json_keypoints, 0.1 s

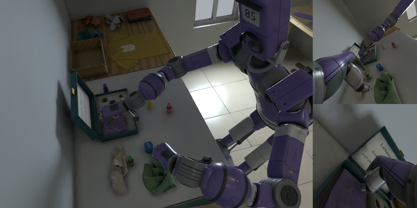R 748 -194 57, 35 -28 -89, 93 0 36, 12, tips 15 28 124, 15 66 125, 7 44 74, -10 41 66. L 550 188 203, 9 -25 -96, -33 91 -26, 29, tips 15 -16 125, 15 -77 125, 6 -44 75, -10 -40 66. Base. Camera 656 625 971, -14 -68 -72, -97 26 -5
{"right": {"points": [705.6, -160.0, 164.6, 732.4, -193.8, 51.5, 762.6, -193.6, 63.2], "thumb": [14.9, 27.5, 124.1], "index": [15.0, 66.0, 125.2], "middle": [6.5, 43.7, 73.8], "ring": [-9.9, 40.6, 65.8]}, "left": {"points": [539.0, 217.9, 318.4, 542.0, 210.7, 196.2, 558.2, 166.0, 209.1], "thumb": [14.7, -16.2, 124.6], "index": [14.9, -77.4, 125.2], "middle": [6.4, -43.5, 74.5], "ring": [-9.9, -40.5, 65.9]}, "base": [0.0, 0.0, 0.000]}

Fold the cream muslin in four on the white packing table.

{"right": {"points": [702.6, -166.3, 187.3, 726.9, -194.8, 72.2, 756.9, -193.9, 82.7], "thumb": [15.0, 27.9, 124.0], "index": [15.4, 65.7, 125.1], "middle": [6.4, 43.0, 73.8], "ring": [-10.0, 40.7, 65.5]}, "left": {"points": [539.0, 217.9, 318.4, 542.0, 210.9, 196.1, 558.2, 166.0, 209.1], "thumb": [14.6, -15.6, 124.9], "middle": [5.8, -43.2, 74.8], "ring": [-9.9, -40.5, 66.0]}, "base": [-0.1, 0.0, 0.000]}
